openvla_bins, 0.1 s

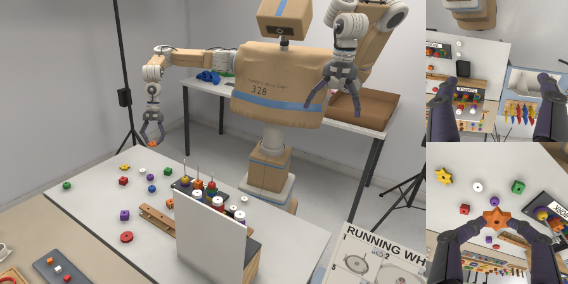R -275 0 1334, -5 98 20, 99 7 -8, 30, tips 0 -24 145, 0 22 146. L 363 -103 893, -2 88 47, 90 23 -38, 126, tips 0 75 146, 0 -74 147. Base. Camera 1630, 1 -87 -49

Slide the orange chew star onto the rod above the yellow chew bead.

139 127 119 127 141 134 30 128 128 128 128 128 128 128 128 128 128 128 128 255 128 128 128 128 128 128 128 128 128
